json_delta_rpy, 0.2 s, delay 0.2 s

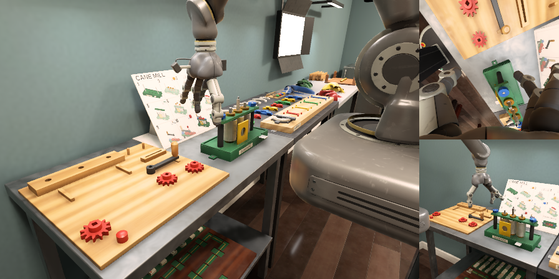R 523 -55 179, 0 -1 -100, 92 -40 1, 116, tips 0 -74 176, 30 124 157, 0 66 178, -30 125 157. Base. Camera 25 496 384, 61 -70 -37, -75 -66 0

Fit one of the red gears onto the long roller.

{"arm": {"position": {"x": -6.3, "y": 47.2, "z": -11.2}, "rotation": {"roll": -0.4, "pitch": 0.1, "yaw": 2.0}, "grip": 0.56, "thumb": {"thumb_x": 0.0, "thumb_y": 6.1, "thumb_z": 0.0}, "middle": {"middle_x": 0.0, "middle_y": -8.3, "middle_z": -2.2}}}
